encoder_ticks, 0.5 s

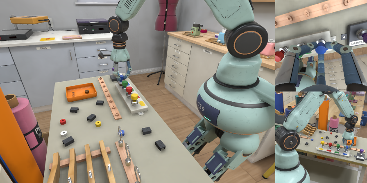R joints 34 30 105 8 38 87, 389 -273 69, 0 0 -100, -60 -80 0, 23, tips 0 -19 147, 16 10 147, -17 10 147. Torso joints 271. Base. Camera 507 478 412, -23 -84 -50, -96 26 1
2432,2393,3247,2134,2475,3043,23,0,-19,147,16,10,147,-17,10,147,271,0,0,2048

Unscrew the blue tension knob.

2433,2393,3248,2136,2474,2357,6,0,-4,139,-2,-1,136,3,-1,136,271,0,0,2048
